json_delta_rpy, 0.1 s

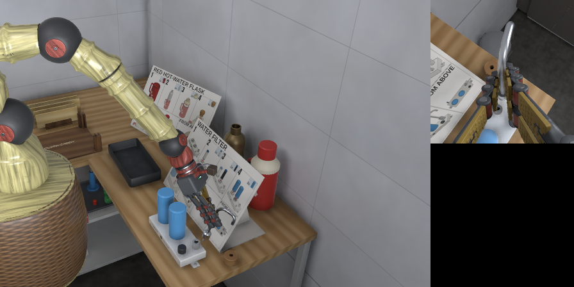R 551 -227 181, 35 -39 -85, -69 -72 5, 8. Camera 85 -1185 1156, 36 76 -55, 92 -39 5

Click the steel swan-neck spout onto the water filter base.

{"arm": {"position": {"x": -5.0, "y": 3.3, "z": 0.8}, "rotation": {"roll": -2.7, "pitch": -2.0, "yaw": -4.9}, "grip": 0.00}}
